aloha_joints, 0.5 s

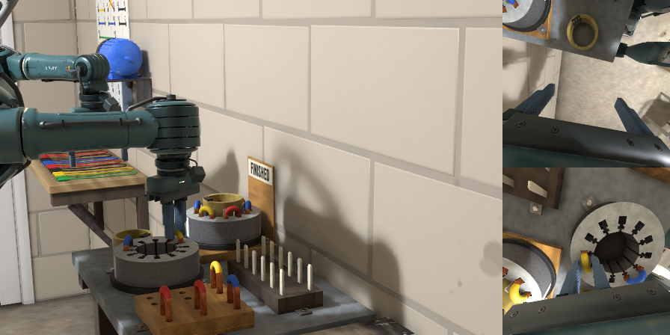R joints 91 16 -100 93 90 -81 -43, 438 -11 934, 0 0 -100, -86 -51 0, 21. L joints 118 68 -108 128 -78 90 -32, 348 269 1047, 2 1 -100, -100 0 -2, 110. Torso joints 417. Base. Camera -1 -1438 1367, 39 90 -20, 92 -40 -2
[2.062, 1.195, -1.887, 2.232, -1.363, 1.576, -0.560, 1.00, 1.580, 0.276, -1.738, 1.625, 1.571, -1.409, -0.753, 0.19, 0.417, 0.000, 0.000, 0.000]

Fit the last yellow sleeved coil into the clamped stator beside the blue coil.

[2.062, 1.193, -1.887, 2.232, -1.362, 1.576, -0.558, 1.00, 1.636, 0.332, -1.687, 1.670, 1.622, -1.472, -0.725, 0.22, 0.417, 0.000, 0.000, 0.000]
